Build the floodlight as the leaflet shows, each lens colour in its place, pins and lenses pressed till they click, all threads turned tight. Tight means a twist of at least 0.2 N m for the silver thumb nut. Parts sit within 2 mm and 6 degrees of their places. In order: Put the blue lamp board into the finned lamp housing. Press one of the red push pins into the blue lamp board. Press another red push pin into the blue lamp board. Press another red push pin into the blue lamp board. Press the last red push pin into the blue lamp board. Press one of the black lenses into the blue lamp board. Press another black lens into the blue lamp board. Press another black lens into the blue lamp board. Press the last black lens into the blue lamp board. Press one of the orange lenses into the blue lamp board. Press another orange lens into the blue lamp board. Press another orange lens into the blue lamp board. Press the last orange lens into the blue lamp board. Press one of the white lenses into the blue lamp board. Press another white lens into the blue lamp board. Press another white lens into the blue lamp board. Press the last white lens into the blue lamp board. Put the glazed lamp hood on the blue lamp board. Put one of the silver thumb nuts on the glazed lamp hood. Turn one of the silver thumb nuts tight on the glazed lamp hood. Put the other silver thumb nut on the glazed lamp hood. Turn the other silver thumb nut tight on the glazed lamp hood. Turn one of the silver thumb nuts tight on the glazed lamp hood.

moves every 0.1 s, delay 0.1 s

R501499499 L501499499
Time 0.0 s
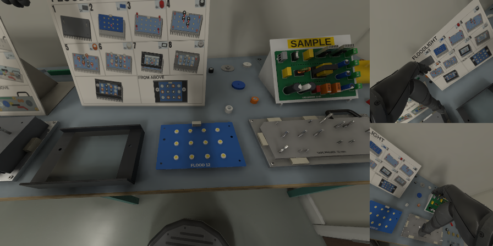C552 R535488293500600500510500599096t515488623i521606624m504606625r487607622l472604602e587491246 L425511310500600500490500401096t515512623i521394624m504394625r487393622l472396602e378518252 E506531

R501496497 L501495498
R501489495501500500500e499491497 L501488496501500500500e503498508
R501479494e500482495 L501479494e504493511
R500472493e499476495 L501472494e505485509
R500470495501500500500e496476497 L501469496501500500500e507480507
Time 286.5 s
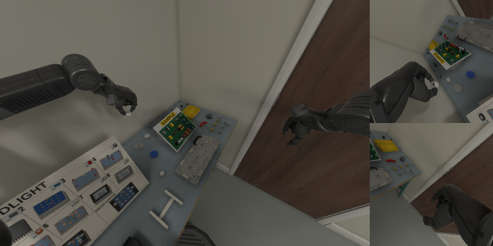C542 R598593325500600501529499596027t515517624i515576626m507543574r490541566l479539560e636556239 L440585358473596512438492422007t515468624i516436625m507455563r490457556l478458551e376546282 E504542

R533500473499505500500 L530499512500481498500e527486528
R533500473499505500500 L530500512500481498500e529486527
R532499473500505500500 L530499513500481498500e532487527
R532499473500505500500 L531499513500481498500
R532499473500505500500e492512467 L530499512501481498500
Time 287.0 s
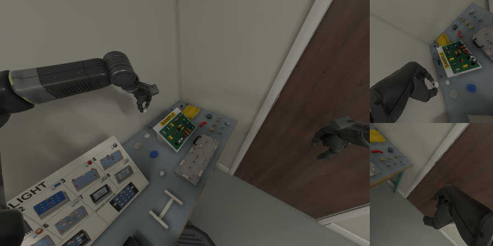C542 R615593311500600501537499593027t515517624i515576626m507543574r490541566l479539560e636561218 L455585364474596502468493406007t515468624i516436625m507455563r490457556l478458551e391539297 E504542

R533499474500505500500 L529500512501481498500
R532499474500505500500 L529499512501481497500
R527500477499505500500 L529500512501481498500
R521499481499504499500 L526499511501483498500
R512498489 L521500509500486499500
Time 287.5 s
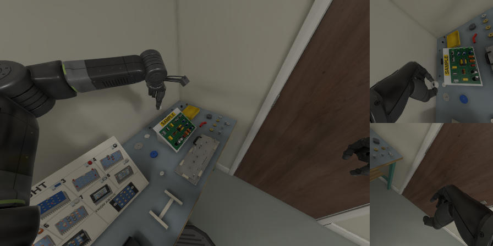C542 R630594298499600500545500589027t515517624i515576626m507543574r490541566l479539560e632567202 L471586370478597495501495400007t515468624i516436625m507455563r490457556l478458551e410537309 E504542

L514499507500490499500
R498498500500500500500 L507499504501494499500
hold
hold
hold
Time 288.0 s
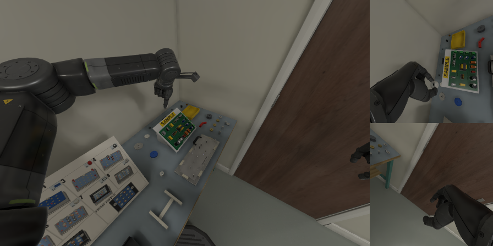C542 R632594296500600500546500589027t515517624i515576626m507543574r490541566l479539560e630567199 L476586372480598492514495401007t515468624i516436625m507455563r490457556l478458551e419536312 E504542

hold
hold
hold
R499499501 L498500500
hold
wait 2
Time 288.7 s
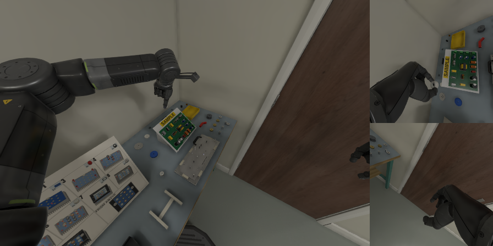C542 R632594297500600500546500589027t515517624i515576626m507543574r490541566l479539560e631567200 L476586372480598493513495401007t515468624i516436625m507455563r490457556l478458551e419536313 E504542

hold
B499500503
B498500509
B496499517
L498499499 B494499524
B492498531
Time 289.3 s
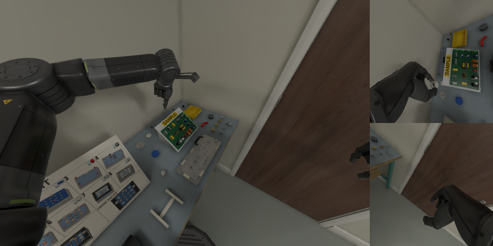C542 R632594297500600500546500589027t515517624i515576626m507543574r490541566l479539560e631567200 L476586372480598492513495401007t515468624i516436625m507455563r490457556l478458551e419536312 E504542

B490498537
B489497544
B488497550
B486497556
B484497561
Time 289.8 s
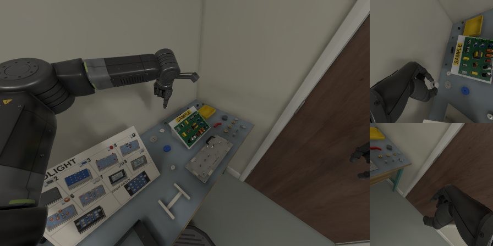C542 R632594297500600500546500589027t515517624i515576626m507543574r490541566l479539560e631567200 L476586372480598493513495401007t515468624i516436625m507455563r490457556l478458551e419536313 E504542

B483496566
B483495571
B482495575
B481495577
B480495581
